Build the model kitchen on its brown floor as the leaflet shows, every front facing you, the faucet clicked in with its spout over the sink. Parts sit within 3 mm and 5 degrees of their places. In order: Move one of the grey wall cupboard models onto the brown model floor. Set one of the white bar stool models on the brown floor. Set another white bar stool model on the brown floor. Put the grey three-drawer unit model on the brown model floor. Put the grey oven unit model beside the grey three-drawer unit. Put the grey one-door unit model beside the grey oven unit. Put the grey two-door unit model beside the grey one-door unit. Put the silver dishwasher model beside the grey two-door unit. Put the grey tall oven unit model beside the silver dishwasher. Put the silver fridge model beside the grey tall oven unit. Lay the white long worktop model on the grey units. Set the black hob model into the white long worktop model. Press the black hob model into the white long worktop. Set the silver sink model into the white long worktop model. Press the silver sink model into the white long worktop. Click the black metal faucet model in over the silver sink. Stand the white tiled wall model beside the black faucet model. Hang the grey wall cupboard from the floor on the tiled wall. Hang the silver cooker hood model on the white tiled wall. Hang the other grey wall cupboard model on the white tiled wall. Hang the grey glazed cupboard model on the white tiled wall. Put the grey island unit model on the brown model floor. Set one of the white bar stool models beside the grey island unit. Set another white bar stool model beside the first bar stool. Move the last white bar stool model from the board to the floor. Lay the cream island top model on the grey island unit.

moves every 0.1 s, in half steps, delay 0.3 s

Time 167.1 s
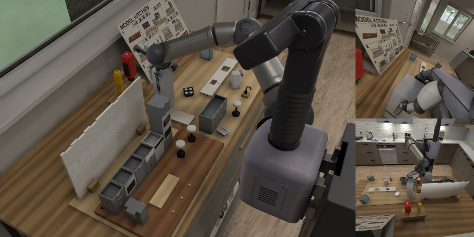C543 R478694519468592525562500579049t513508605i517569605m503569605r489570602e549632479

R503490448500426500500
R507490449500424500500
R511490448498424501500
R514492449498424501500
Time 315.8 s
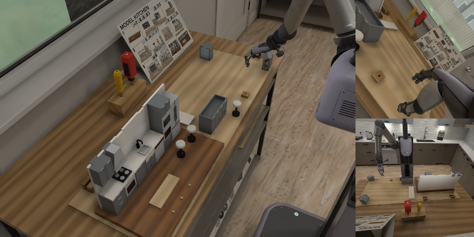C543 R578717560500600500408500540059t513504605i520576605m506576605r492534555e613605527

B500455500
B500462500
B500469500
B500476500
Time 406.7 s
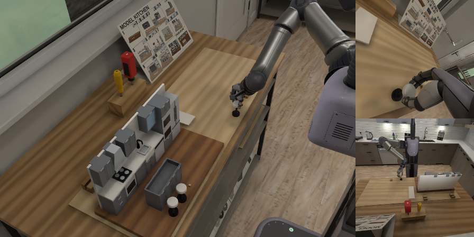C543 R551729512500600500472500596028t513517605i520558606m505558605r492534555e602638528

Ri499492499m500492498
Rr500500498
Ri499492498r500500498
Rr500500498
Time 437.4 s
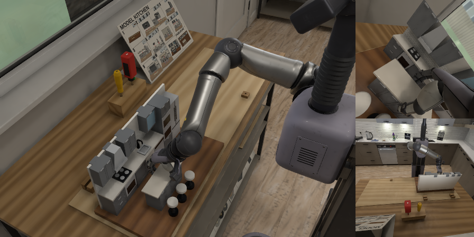C543 R480717416503600499412503548057t513503604i521572606m505572606r492536547e533641466

Rt500498500i499503500r500500505
Rr500499505
Rt500501500r500499504
Rr500499504
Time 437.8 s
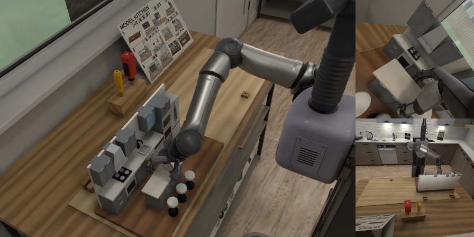C543 R480717416503600499412503548068t513498604i521578606m505579606r492535548e533641466

hold
hold
R503476497
R506450495t499496500i500505500m500505500
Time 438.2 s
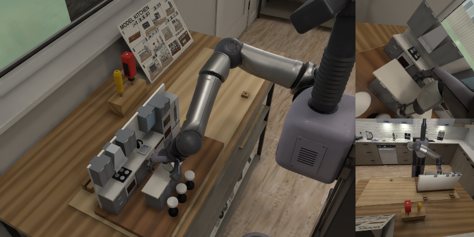C543 R480717416503600499412503548069t513498604i520580606m505580605r492534554e533641466

R522414486t500491499i500509499m500510500e518456509
R543390477501500502500t500492499e523444509
R561372467501500504500i500504499e531432505
R573364462e534426497
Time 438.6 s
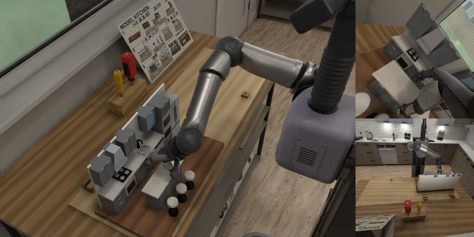C543 R480714416503600499412503548071t513498604i520581606m505581606r492534555e534639467

R576366459503500503500e536428493
R571374460e535436489
R558400466501500502500e528450487
R543428477e521466490
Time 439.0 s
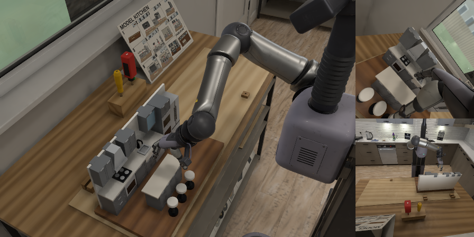C543 R489694411501600499412501548081t513490603i520589605m505590606r492534555e538628468

R525460486
R510482494
hold
hold
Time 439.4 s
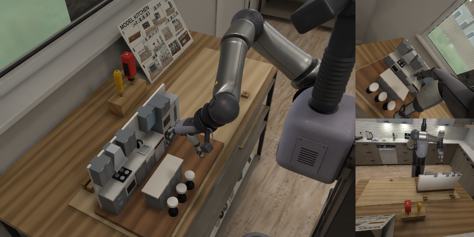C543 R500675405500600500412500548081t513490603i520589604m505590605r492534555e544619466

hold
hold
hold
hold
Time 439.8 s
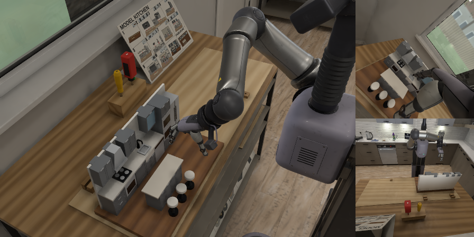C543 R501673405500600500412500548081t513490603i520589604m505590605r492534555e544618466

R499500498
hold
hold
hold
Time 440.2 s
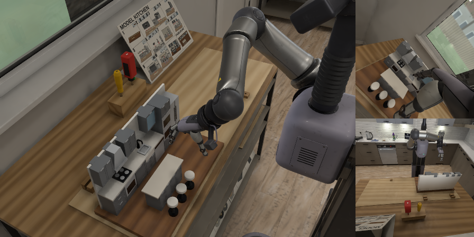C543 R501673405500600500412500548081t513490603i520589604m505590605r492534555e544618466

R502500499
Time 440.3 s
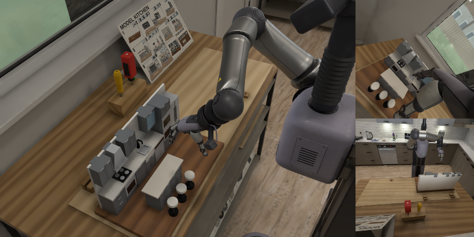C543 R501673405500600500412500548081t513490603i520589604m505590605r492534555e544618466

done
